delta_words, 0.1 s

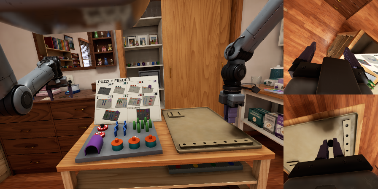R 373 277 572, 0 100 1, -1 1 -100, 19. L -497 168 803, -11 96 28, 93 -1 38, 94. Base. Camera 361, -2 23 97, 100 8 0

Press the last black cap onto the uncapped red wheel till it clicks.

R left 46 up 14 away 3 tipaway 0 close 8 L left 1 up 1 tipaway 0 B500500500
